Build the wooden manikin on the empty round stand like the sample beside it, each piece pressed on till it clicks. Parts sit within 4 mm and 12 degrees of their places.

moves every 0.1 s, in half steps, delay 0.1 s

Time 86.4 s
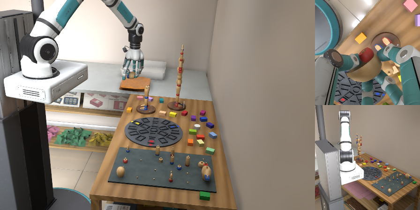C525 R475639662500600499596500472025t500474647i534489648m510514650r489515649l414472646e423518596

R490490544
R494500524501500498500
R495502507497500488500
R496502500492500477500
R494502499491500470500
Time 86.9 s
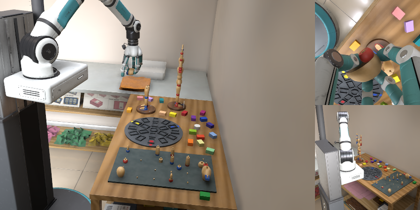C525 R474639669508600496595491471025t500474647i534489648m510514650r489515649l414472646e421519600

R496502498491500470500
R496502500491500470500
R496502498490500472500
R496502498490500472500
R496502498491500470500
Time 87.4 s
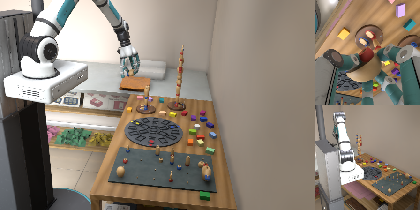C525 R474640669535593488589463472025t500474647i534489648m510514650r489515649l414472646e415519604

R496504500489500469500
R496504500490500472500
R498502499495500482500
R499498497
hold
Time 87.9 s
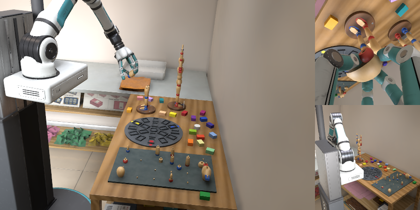C525 R474640669552583482580445475025t500474647i534489648m510514650r489515649l414472646e411522608

hold
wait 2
R501498498
R503498497 B498500500
R506498496 B497499500
R508498497 B495499500
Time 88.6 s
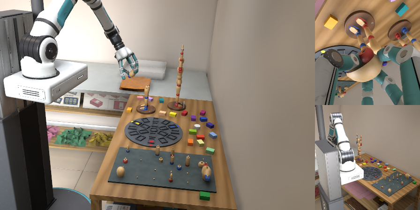C525 R474640669552584482580445475025t500474647i534489648m510514650r489515649l414472646e411522608

R512498497 B494499500
R514498497 B492498500
R518498499 B491498500
R519496495 B489498500
R521498496 B488498500
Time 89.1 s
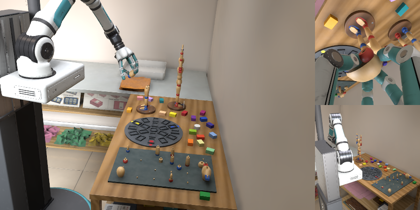C525 R474640669552584482580445475025t500474647i534489648m510514650r489515649l414472646e408523608

R525498498 B487497500
R528498497 B487497500
R528498495 B486497500
R528498495 B485497500
R530498496 B484497500
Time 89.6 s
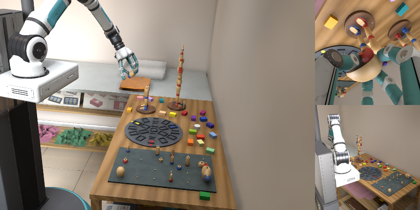C525 R474640669552584482580445476025t500474647i534489648m510514650r489515649l414472646e404524609

R530496496 B484497500
R530498496 B484497500
R532498496 B484497500
R532498496 B484497500
R530498496 B484497500
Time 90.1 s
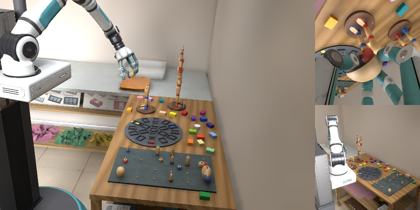C525 R474640669552584482580445476025t500474647i534489648m510514650r489515649l414472646e399527609

R528498497 B485497500
R526498496 B486497500
R526498496 B487497500
R524498495 B487498500
R521496496 B488498500
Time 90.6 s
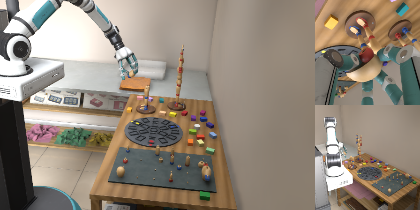C525 R474640669552584482580445475025t500474647i534489648m510514650r489515649l414472646e395529610

R518496499 B490498500
R516498498 B492498500
R515498496 B493499500
R512498497 B494499500
R507498499 B495499500
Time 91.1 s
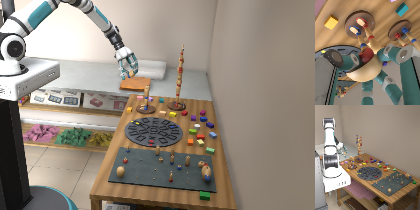C525 R474640669552584482580445475025t500474647i534489648m510514650r489515649l414472646e393531610

R503498497
hold
hold
hold
hold
